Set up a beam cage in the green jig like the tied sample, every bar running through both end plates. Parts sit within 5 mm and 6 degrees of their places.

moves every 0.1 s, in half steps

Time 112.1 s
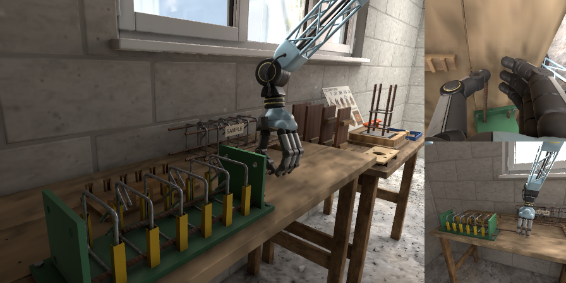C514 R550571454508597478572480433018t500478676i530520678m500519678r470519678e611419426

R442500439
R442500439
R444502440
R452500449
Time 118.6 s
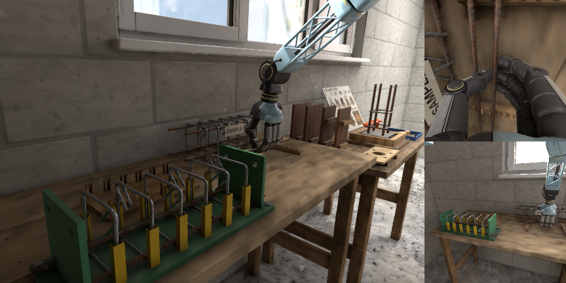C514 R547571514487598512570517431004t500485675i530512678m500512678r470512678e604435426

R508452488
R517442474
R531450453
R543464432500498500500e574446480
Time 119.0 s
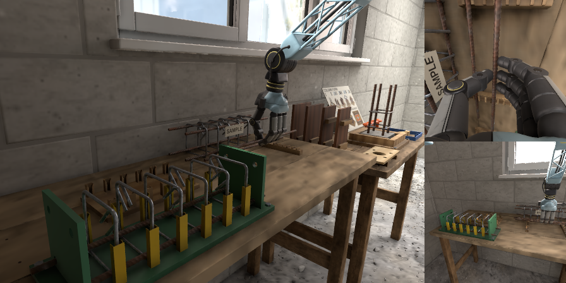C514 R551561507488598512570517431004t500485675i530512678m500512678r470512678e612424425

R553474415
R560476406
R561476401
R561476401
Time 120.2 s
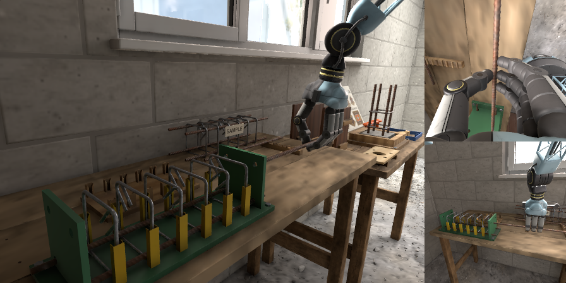C514 R574550453487598513571518431004t500485675i530511678m500512678r470512678e647393405

R486498484
R495498495498500500500
hold
hold
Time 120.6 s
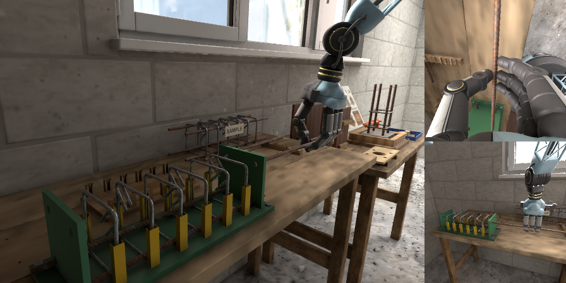C514 R573550452487598512570517431004t500485675i530511678m500512678r470512678e646393406

R494502499
R485504497
R477504487e500512502
R472500473e502516500
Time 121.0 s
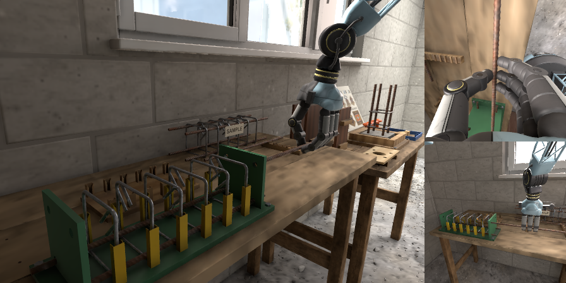C514 R570551450487598512571517431004t500485675i530511678m500512678r470512678e646394406

R462496455
R449494443
R442494437e495524505
R441496435e495532505
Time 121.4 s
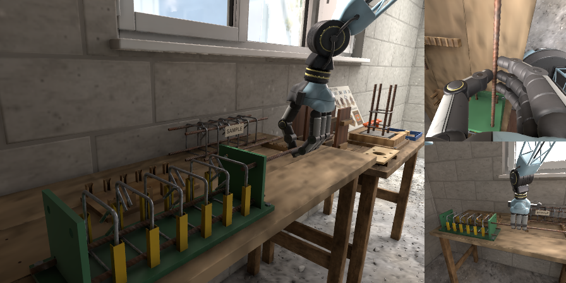C514 R559550439487598512571517431004t500485675i530511678m500512678r470512678e645398407

R444496438
R443498443
R445498444e488530511
R447498444
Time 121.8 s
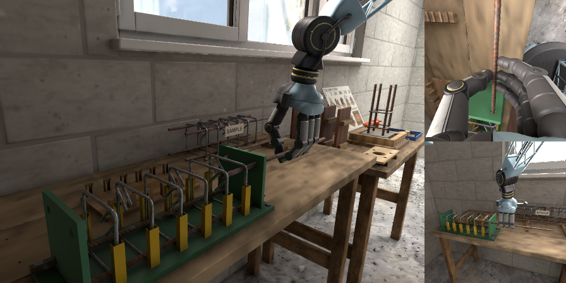C514 R548550427487598512570517431004t500485675i530511678m500512678r470512678e644404409

R448498446
R448500448
R458498458t500523489i500485493m500483492r500488495e488530509
R473500471t500518492i500488495m500487494r500491496e491528504
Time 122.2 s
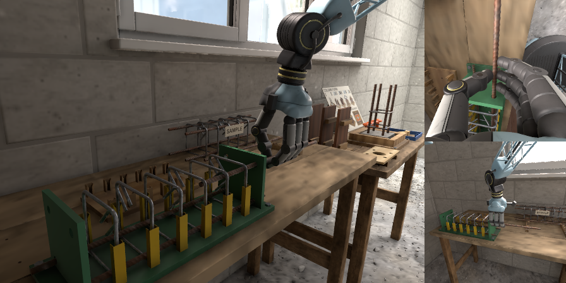C514 R539550418487598512570517431004t500485675i530511678m500512678r470512678e640411411

R487500486t500506498i500496499m500495499r500497499
Rt500499500i500501500m500501500r500501500
hold
Ri500501500m500501500r500501500
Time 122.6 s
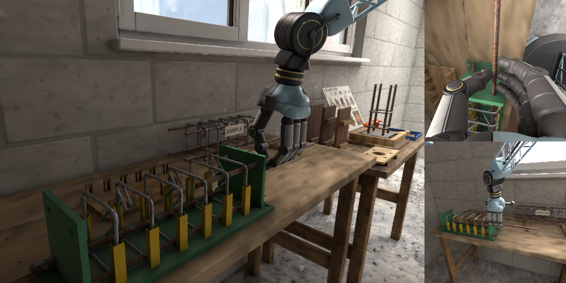C514 R538550416487598512571517431008t500482676i530513678m500513679r470514678e639413412

Rt500500499
Rt500498499i500503499m500503499r500503499
Rt500494499i500508499m500508499r500506500
Rt500493500
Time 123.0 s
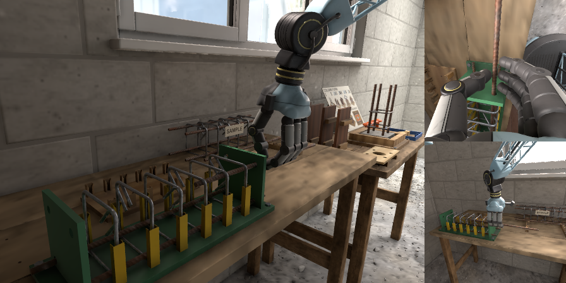C514 R538550416487598512571517431015t500479675i530517678m500518678r470517678e640413412

Rt500496500i500505500m500505500
hold
Rt500501500r500501500
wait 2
R508500507
R518500519
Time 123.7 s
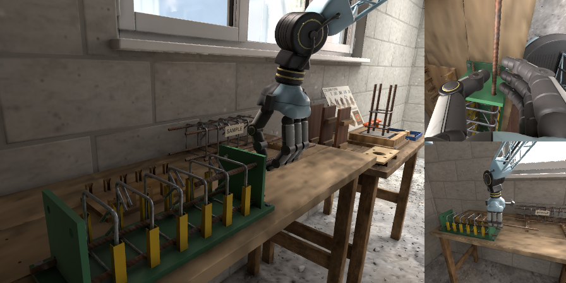C514 R538550416487598512571517431020t500477675i530520678m500521678r470520678e640412412

R537500537
R550502553e521468485
R563502564e523462483
R571502573e521458483
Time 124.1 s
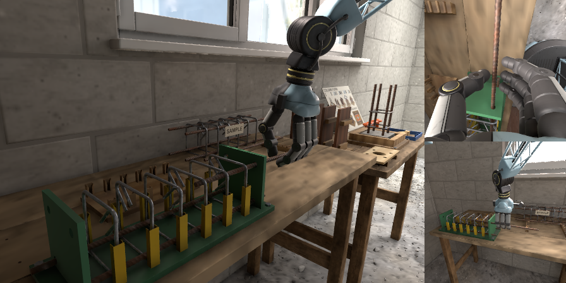C514 R548550426487598512571517431020t500477675i530520678m500521678r470520678e643406409

R574502576e516456486
R573504574e510462490
R574500576e505462493
R574502576e501468496
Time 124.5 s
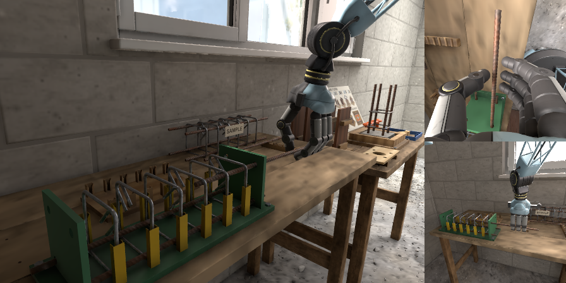C514 R563551442487598512571517431020t500478675i530520678m500521678r470520678e645398407

R568502569e498476498
R558500561e500482498
R542502542e502494498
R526502527
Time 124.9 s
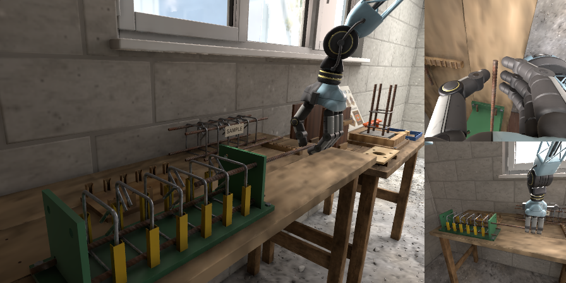C514 R575552455487598512571517431020t500478675i530520678m500521678r470520678e645394406

R513500512
hold
hold
R500500500
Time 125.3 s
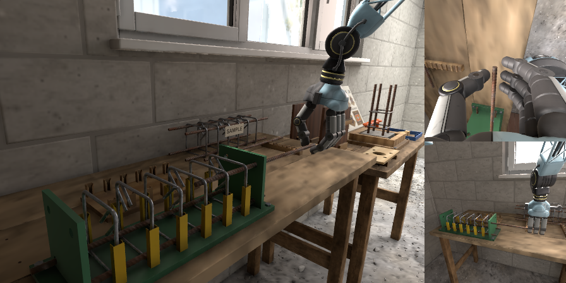C514 R576552456487598512571517431020t500478675i530520678m500521678r470520678e646394406

Rm500499500r500499500
R498498500t500504500i500496500m500496500r500495500
R496498499
Rm500496500r500495500
Rt500504500i500496500m500495500r500495500
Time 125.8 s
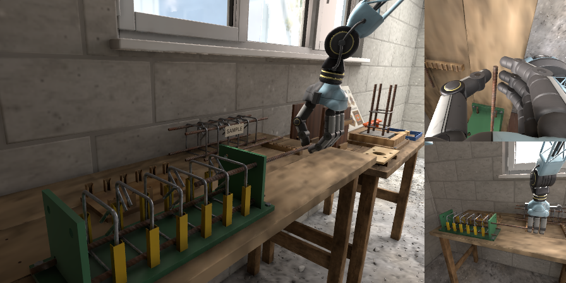C514 R576551456487598512571517431013t500481675i530517678m500517678r470516678e645394406

Ri500496500r500495500
Rt500504500m500495500r500495500
Rt500499500i500496500m500495500r500500499
Ri500496500m500499500r500501499
